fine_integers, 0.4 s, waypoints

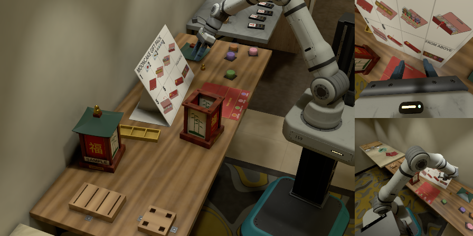R 33 -621 179, 46 -25 -85, -67 -73 -15, 50. Base. Camera 1570 300 1242, -65 -43 -62, -56 83 1
3293,-62139,17924,27421,-11380,8315,4995,0,0,0

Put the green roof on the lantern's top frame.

-10226,-70098,15507,24315,-15839,6424,4995,18,0,0
